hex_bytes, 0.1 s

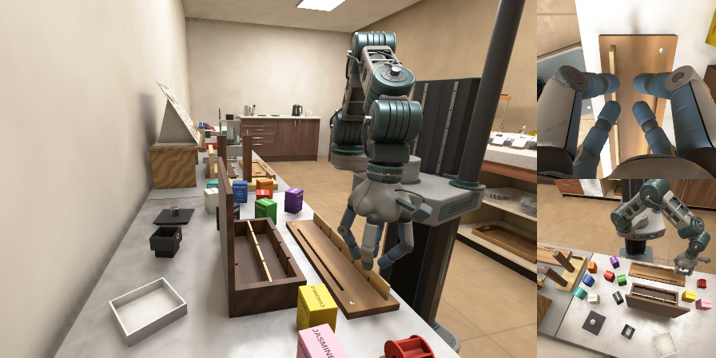R 209 286 448, -1 100 0, -85 -1 52, 28, tips 0 -24 158, 23 0 158, 0 24 157, -23 0 158. Camera 376, 1 28 96, 100 -2 0

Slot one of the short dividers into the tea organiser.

7F57CF80F800800800D30800800800800800800800800800800800800
